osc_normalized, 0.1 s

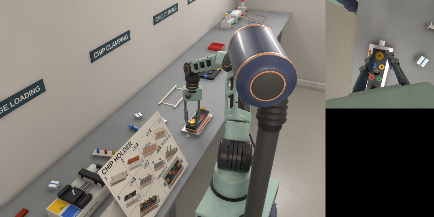R 375 -417 75, -8 16 -98, 89 45 0, 41. Base. Camera -165 788 1011, 43 -72 -55, -87 -49 -4

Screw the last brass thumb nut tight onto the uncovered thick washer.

[0.000, 0.000, 0.000, -0.024, -0.011, -0.001, 0.41, 0.000, 0.000, 0.000]
